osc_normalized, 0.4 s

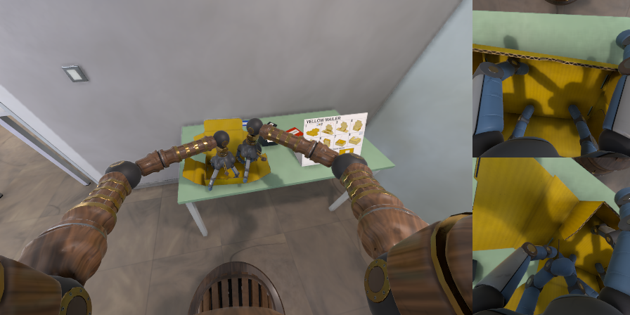R 726 -107 61, 3 9 -100, 18 98 9, 0, tips 0 3 170, 139 0 161, -2 20 175, 26 0 113. L 687 31 20, 0 0 -100, -81 58 -1, 191, tips 0 140 159, 72 0 178, 1 -70 178, -69 2 177. Base. Camera 113 -6 816, 66 -4 -75, -6 -100 0

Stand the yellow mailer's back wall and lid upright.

[-0.074, -0.002, -0.086, 0.004, -0.362, -0.015, 1.00, 0.000, 0.000, 0.000, 0.000, 0.000, 0.000, 0.000, 0.000, 0.000, 0.000, 0.000, 0.000, 0.000, 0.000, 0.000, 0.000, 0.000, 0.000, -0.96, 0.000, 0.000, 0.000, 0.000, 0.000, 0.000, 0.000, 0.000, 0.000, 0.000, 0.000, 0.000, 0.000, 0.000, 0.000]
